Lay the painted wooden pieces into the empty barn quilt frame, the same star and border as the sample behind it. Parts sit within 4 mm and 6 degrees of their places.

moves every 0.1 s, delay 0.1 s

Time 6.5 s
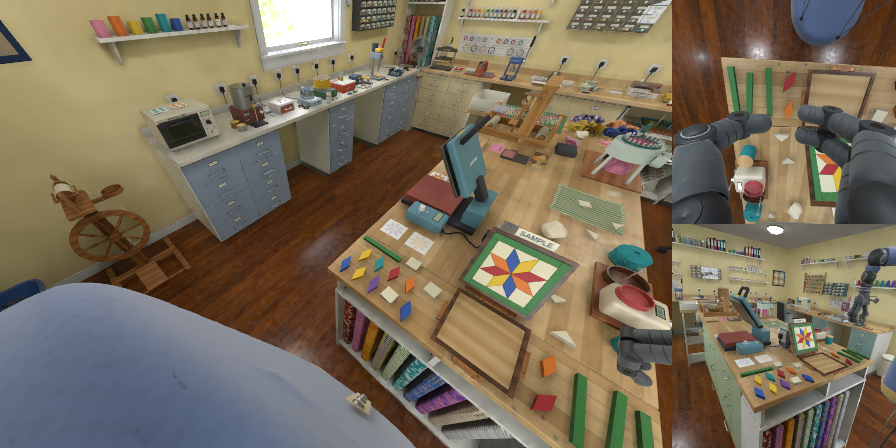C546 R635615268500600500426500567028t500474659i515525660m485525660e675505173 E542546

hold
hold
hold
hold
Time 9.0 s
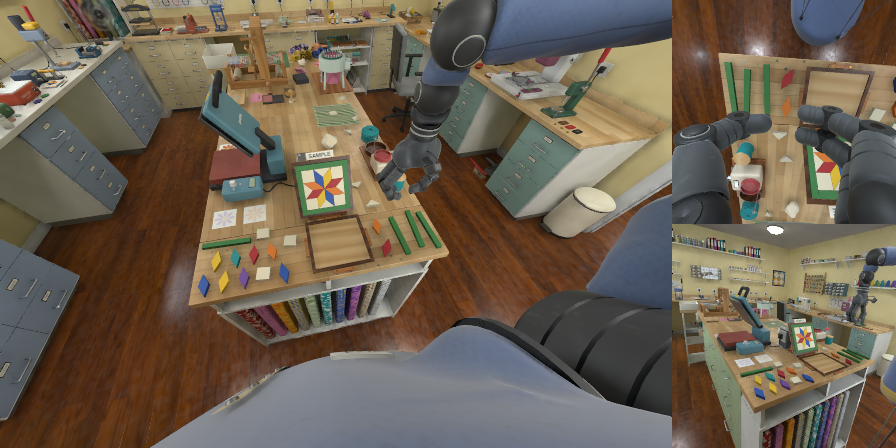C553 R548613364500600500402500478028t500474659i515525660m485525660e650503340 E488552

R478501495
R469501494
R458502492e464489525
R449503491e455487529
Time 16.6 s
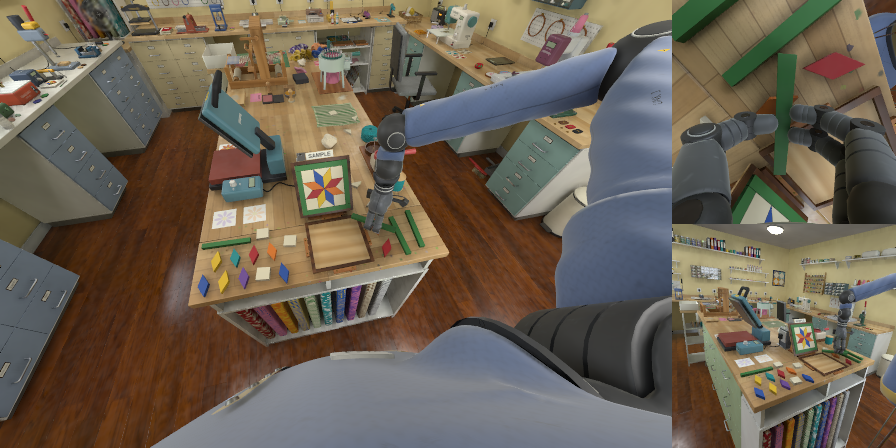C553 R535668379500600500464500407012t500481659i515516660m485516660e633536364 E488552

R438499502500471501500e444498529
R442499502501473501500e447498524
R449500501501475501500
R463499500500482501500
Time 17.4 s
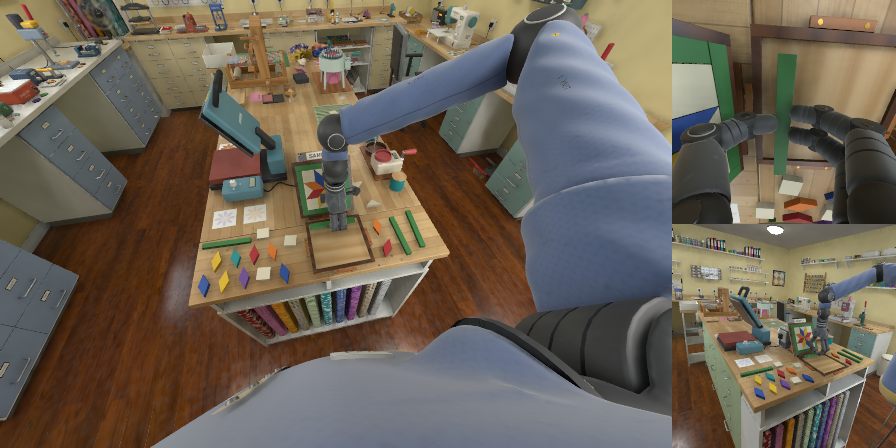C553 R500668381500600500521500402012t500481659i515516660m485516660e597535381 E488552

R499499499
hold
hold
R499501499500500501500
R499504499
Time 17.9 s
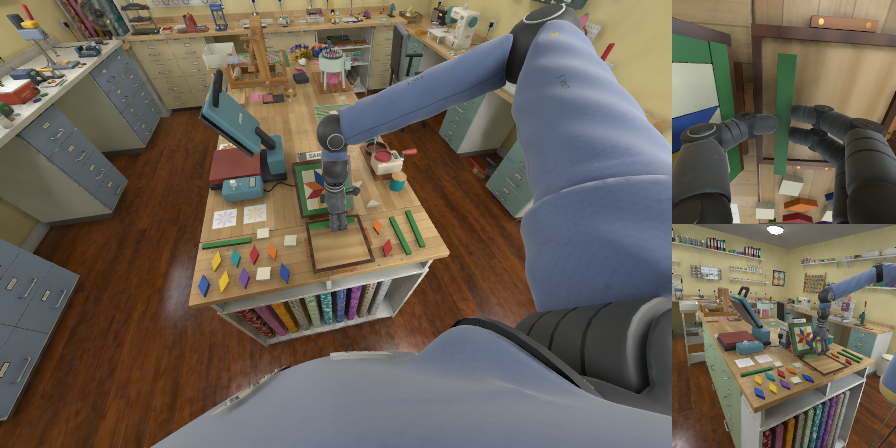C553 R500668381500600500521500402012t500481659i515516660m485516660e596535381 E488552

R500507500
R500508500501500501500
R499508499
R499506498
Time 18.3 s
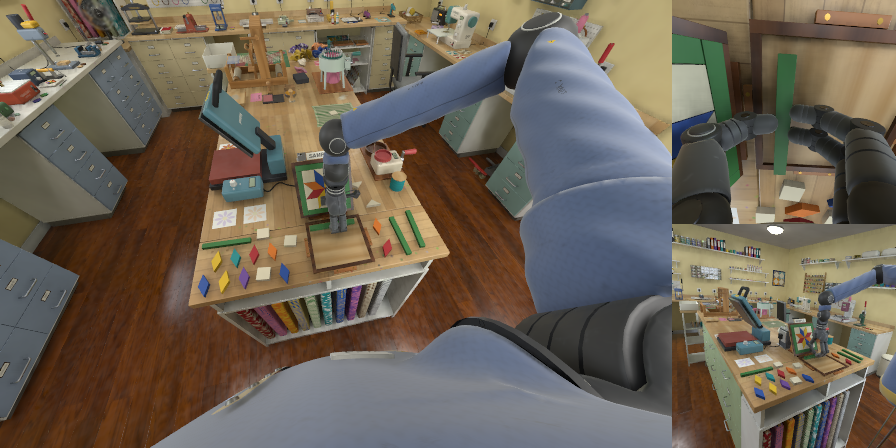C553 R500672381498600501521501402012t500481659i515516660m485516660e597537381 E488552

R499504499
R499502499
hold
hold
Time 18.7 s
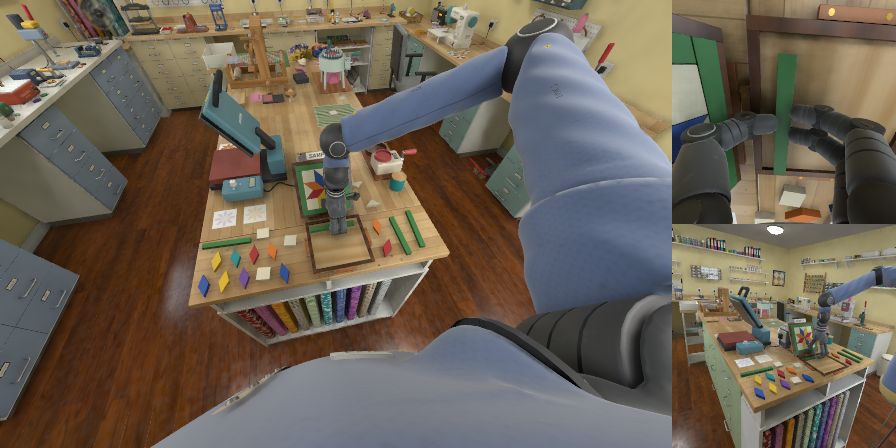C553 R500674381498600501521501402012t500481659i515516660m485516660e597539381 E488552

hold
hold
hold
R500499498
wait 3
Rt500502499i500499500m500499500
Rt500501500i500499500m500499500
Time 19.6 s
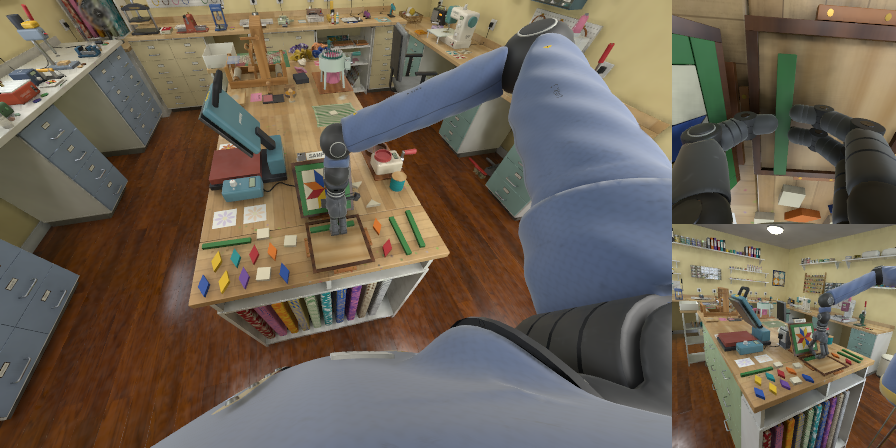C553 R500674381498600501521501402012t500481659i515516660m485516660e597539381 E488552

Rt500498500i500502500m500502500
Rt500497500i500503500m500503500
Rt500496500i500504500m500504500
Rt500498500
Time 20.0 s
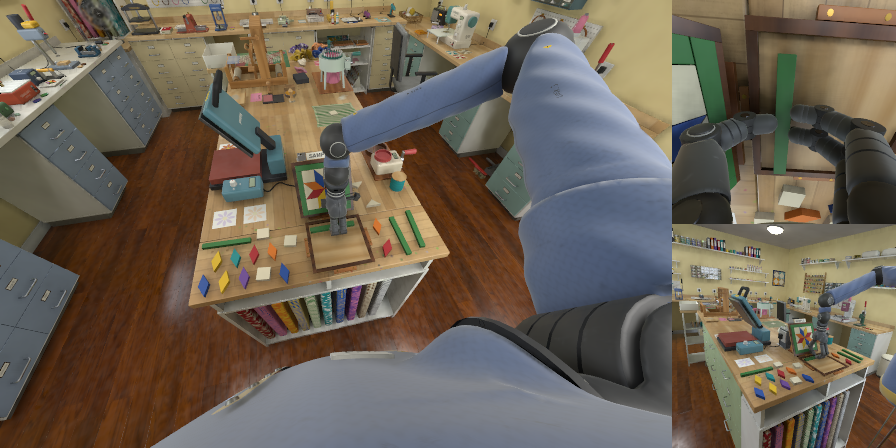C553 R500674381498600501521501402014t500480659i515517660m485517660e597539381 E488552

Ri500502500m500502500
hold
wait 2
R499496499t500499500i500502500m500502500
R499493499e502495499
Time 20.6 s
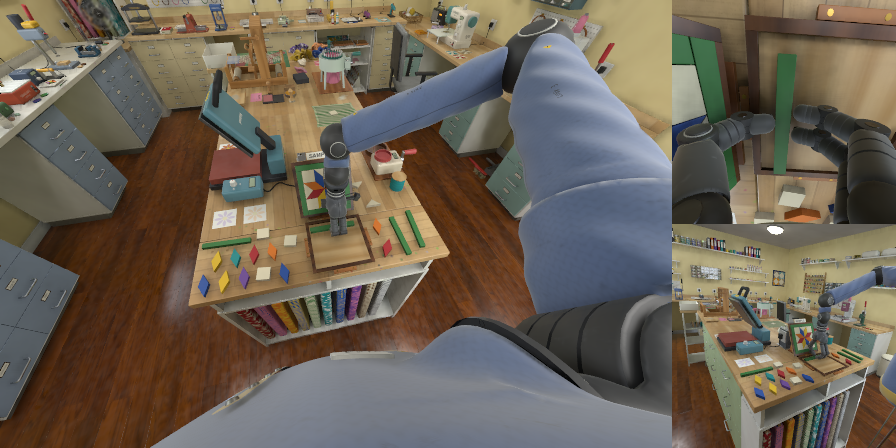C553 R500674381498600501521501402020t500478659i515520660m485520660e597539381 E488552

R500489499e501492499
R502484500
R509481502
R520481504
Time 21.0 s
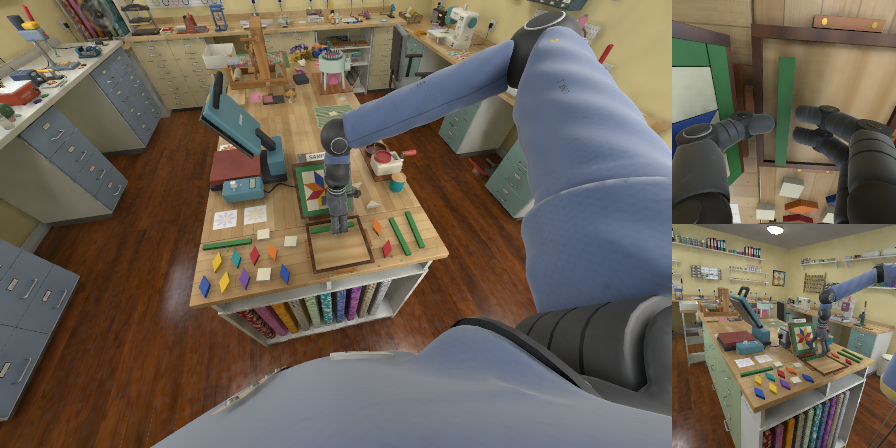C553 R501670381498600501522501402022t500477659i515522660m485522660e598537381 E488552

R534480509499499501500
R545481514e550489477
R550484521e550490475
R547487527499499500500e543495477
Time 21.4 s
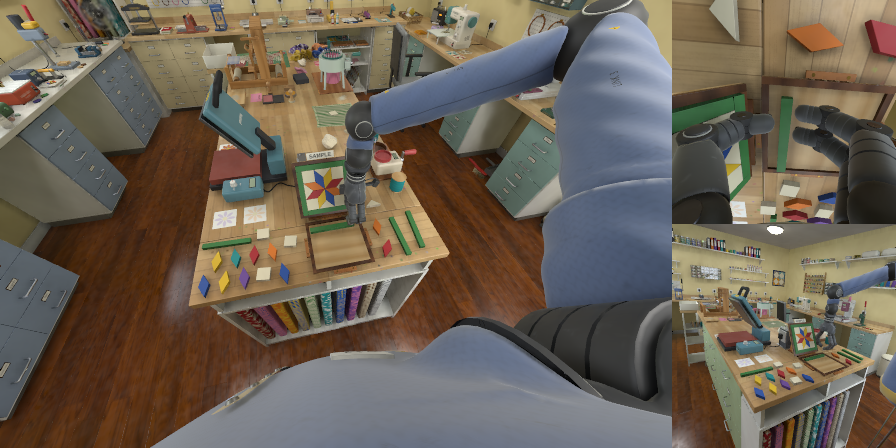C553 R517661386496600500522501403022t500477659i515522660m485522660e614530374 E488552

R538491537e532498483
R527497544500499500500e517503491
R514503551500499500500e500504501
R503507555500499501500e484505510
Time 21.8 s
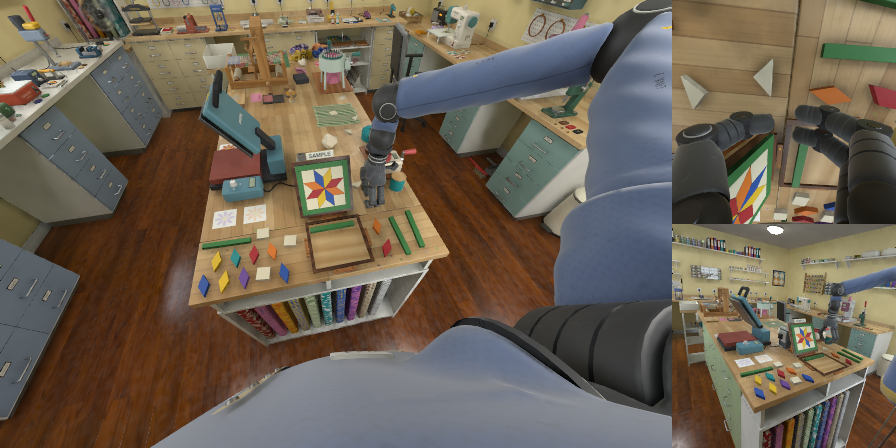C553 R532658401495600499524500403022t500477659i515522660m485522660e627530366 E488552

R492511556e474507516
R484513553501499500500
R479514547501499500500
R478513540501499501500
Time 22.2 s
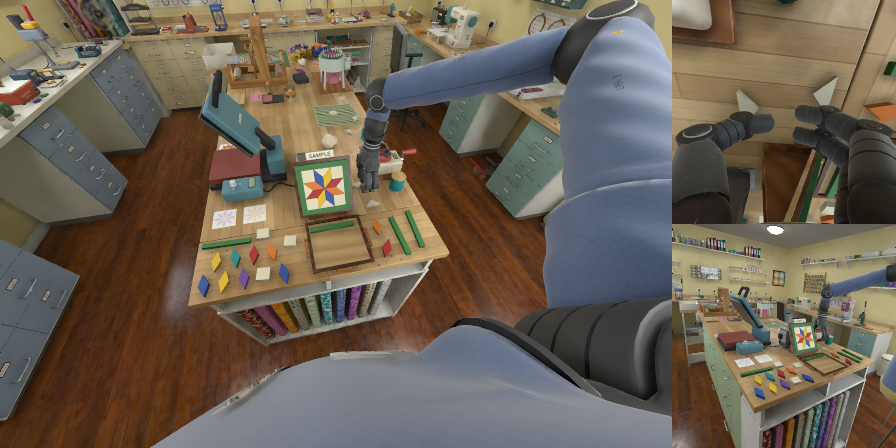C553 R529664428494600497526499403022t500477659i515522660m485522660e617532372 E488552

R482510529
R488506516
R494501506
hold
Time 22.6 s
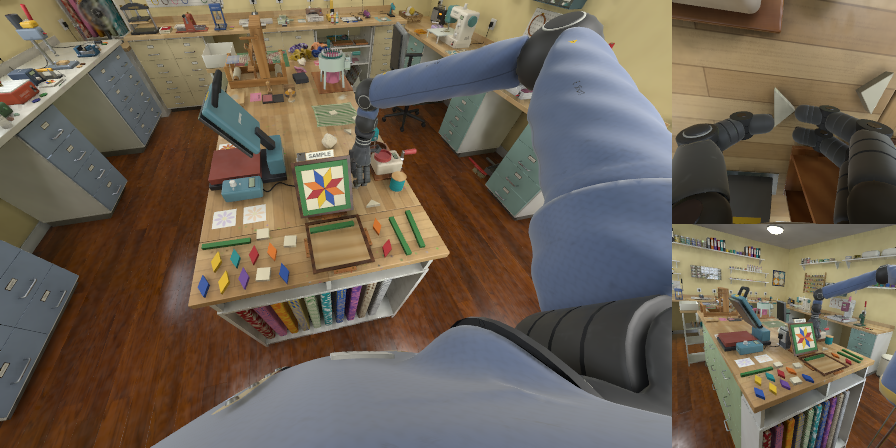C553 R524668440493600497526499404022t500477659i515522660m485522660e605536378 E488552

hold
R498499499
hold
hold
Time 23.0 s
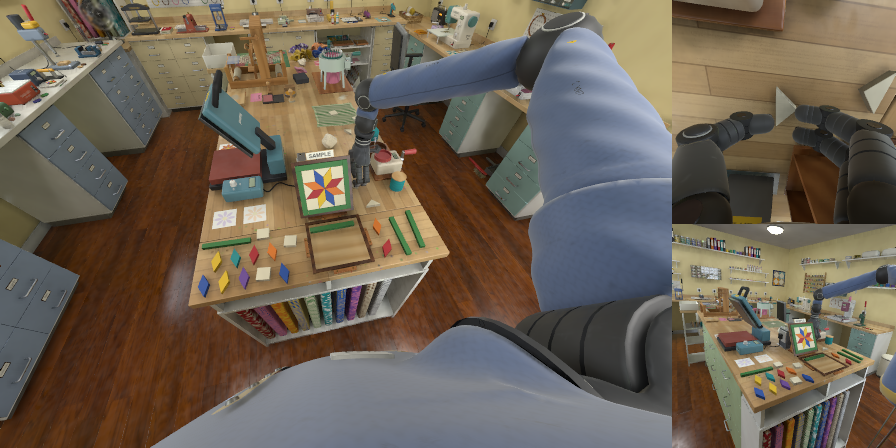C553 R523668440493600498526500404022t500477659i515522660m485522660e605537378 E488552

R500503499500499500500
R500507499500498500500e496504502
R500512499500498500500
R500514499500498500500
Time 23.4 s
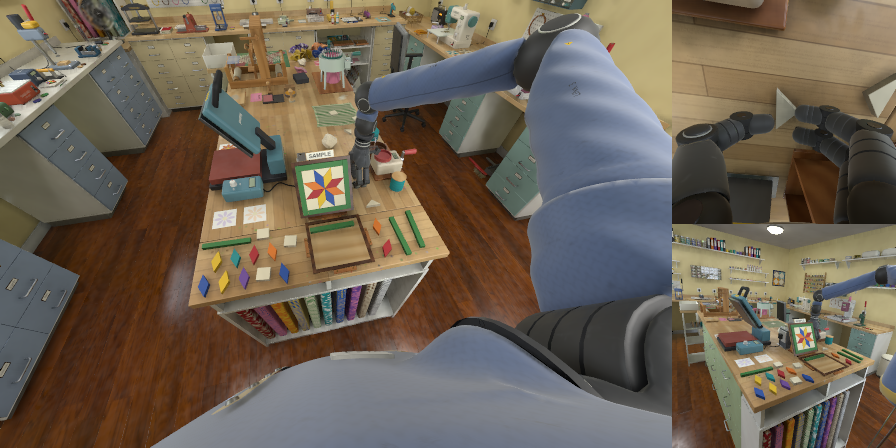C553 R523671440493600498528500404022t500477659i515522660m485522660e604537378 E488552

R500511499
R500505499
R500501499
hold
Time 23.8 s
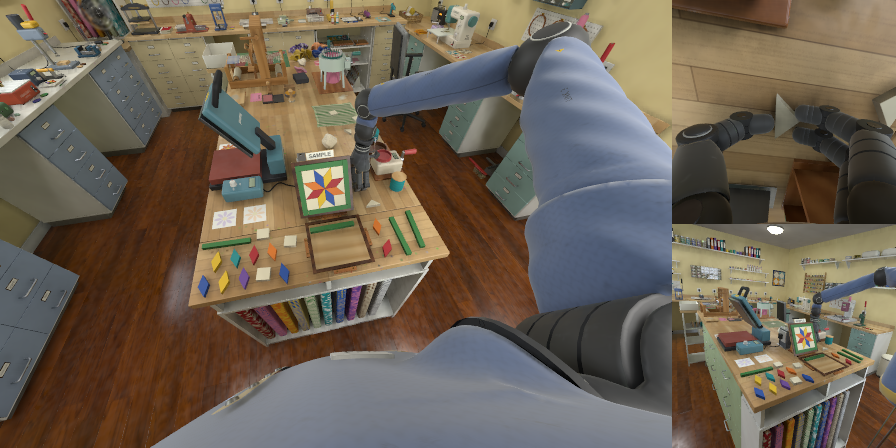C553 R524676440493600497530500404022t500477659i515522660m485522660e603540379 E488552

hold
Rt500505500i500496500m500495500
Rt500506500i500495500
R499498499i500495500m500495500
Rt500501500i500498500m500494500
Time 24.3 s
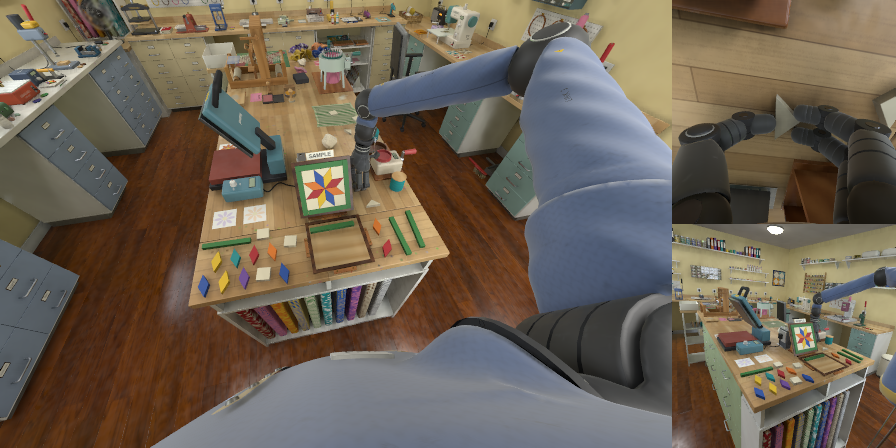C553 R524676440493600498529500404016t500480659i515519660m485519660e604540379 E488552

Rt500500499i500498499m500498499
Rt500501498i500497498m500497498
Ri500499499m500499498
R499496498t500503499i500498499m500498499
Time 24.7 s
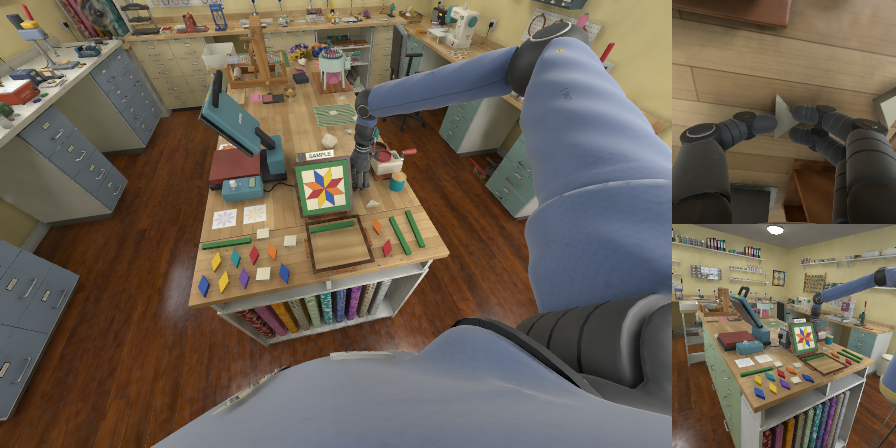C553 R524676440493600498529500404015t500480658i515518660m485517661e603540379 E488552

R499492498m500498499
R500485498
R501480496
R505478488
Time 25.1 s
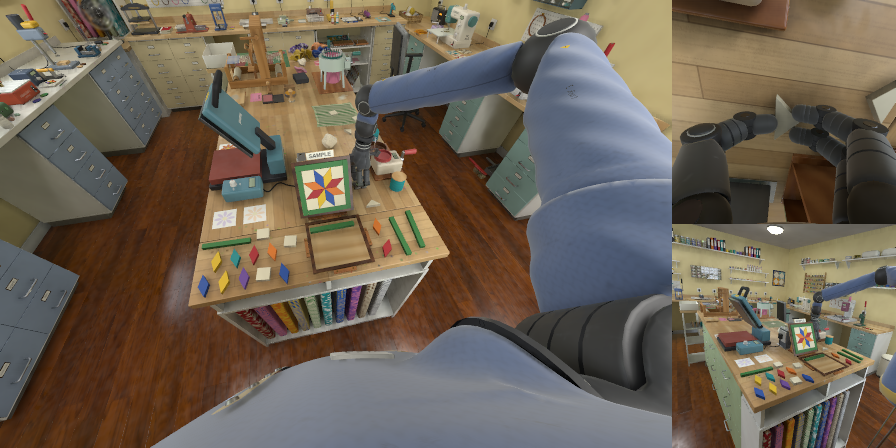C553 R524672440493600498529500404015t500481659i515518660m485517661e604538378 E488552

R511479478i500497499
R517481464500501500500e529490486
R520484452500502500500e537489481
R519486444m500497498
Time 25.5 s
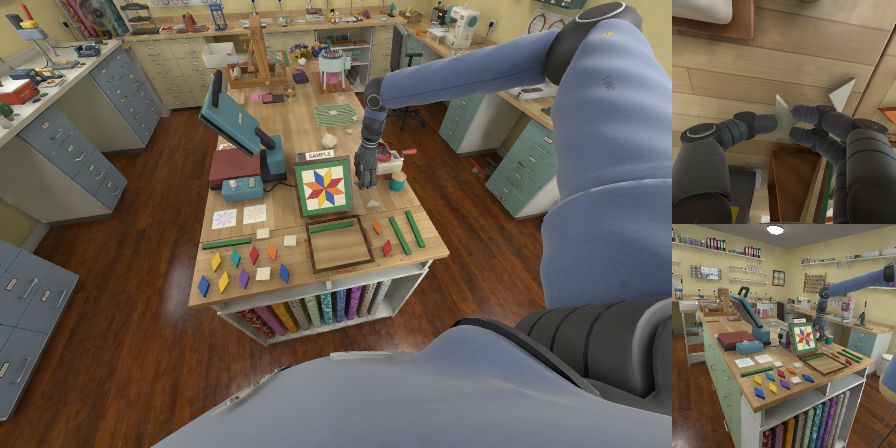C553 R530664428493600499528501404015t500481659i515518660m485517661e614533373 E488552

R514487442499502500500
R503490442
R492494442499501499500t500503498e511499493
R478499445499501499500e497499502
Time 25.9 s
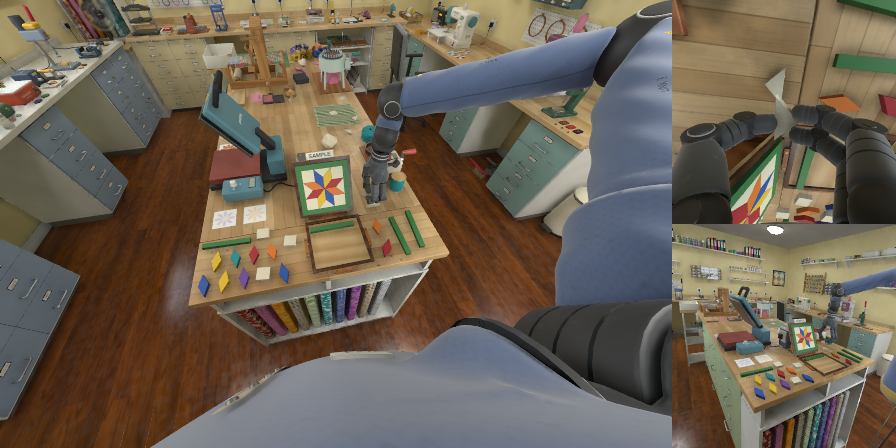C553 R534659407493600499526501403015t500480659i515518660m485517660e630531365 E488552

R466503451499502500500e482504511
R456508458e471508518
R451512465499501500500e460510523
R452515472499502500500e457512523
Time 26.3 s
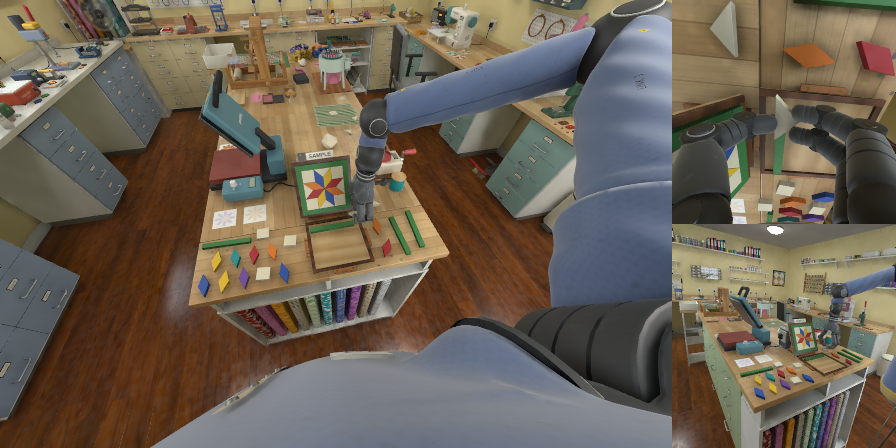C553 R521661385493600500524501403015t500480659i515518660m485517660e623531369 E488552

R456515477e459513520
R468511484
R481506490
R491502495
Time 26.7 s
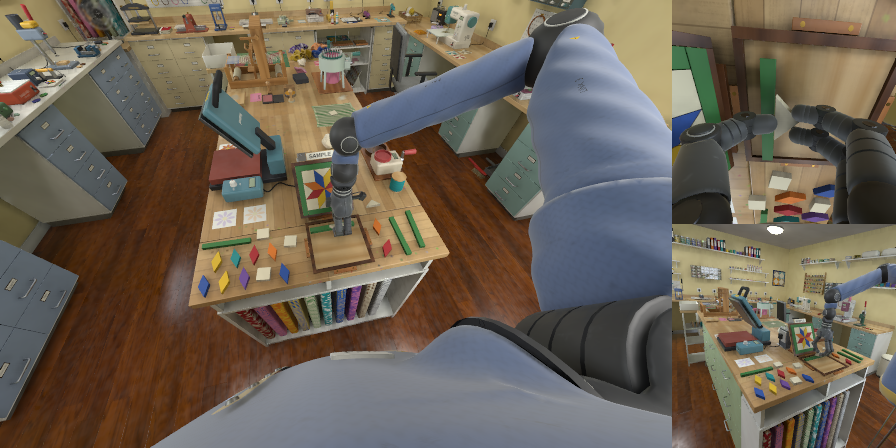C553 R502668375494600499522500402015t500480659i515518660m485517660e605535378 E488552

R497500497
hold
hold
R499501500500501500500
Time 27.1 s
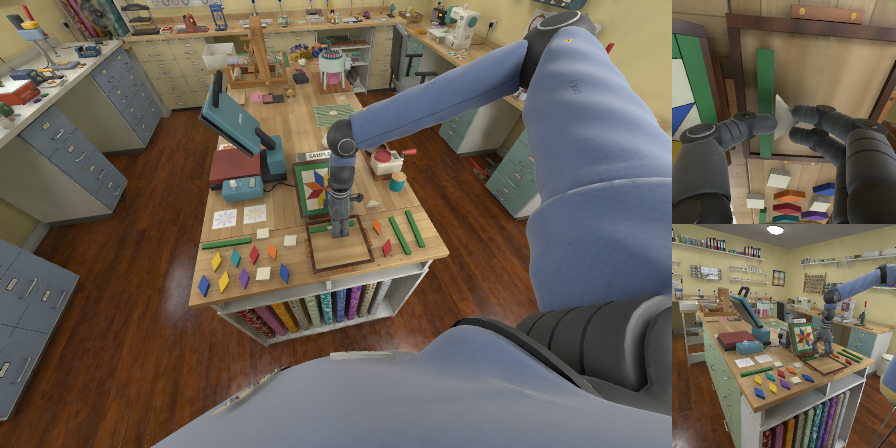C553 R500669374493600499522500402015t500480659i515518660m485517660e603536379 E488552

R499503500
R499506500
R499507500
R499505502
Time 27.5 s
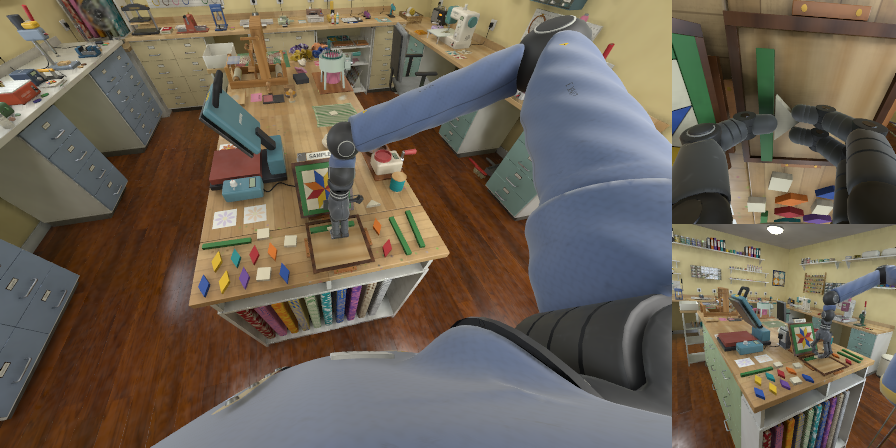C553 R500671375493600499521500402015t500480659i515518660m485517660e603538379 E488552

R498502505
R497501507
R497500509
R497500509
